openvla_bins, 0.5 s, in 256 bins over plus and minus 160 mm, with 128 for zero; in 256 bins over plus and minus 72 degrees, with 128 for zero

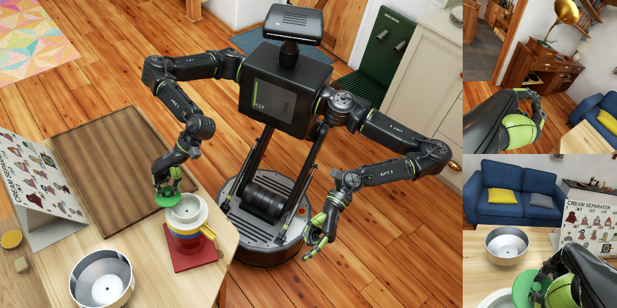R -186 111 1113, 0 88 47, -99 5 -9, 4, tips 15 33 124, 16 59 125, 7 45 63, -10 42 56, -22 42 51. L 182 232 1052, -89 43 16, -24 -74 62, 0, tips 32 -78 94, 29 -110 121, 6 -40 64, -10 -37 59, -22 -38 54. Base. Camera 1965, 3 -65 -76

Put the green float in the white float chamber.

164 140 125 129 120 118 1 128 128 128 128 128 128 128 128 128 128 128 128 128 128 128 128 128 128 128 128 128 0 128 128 128 128 128 128 128 128 128 128 128 128 128 128 128 128 128 128
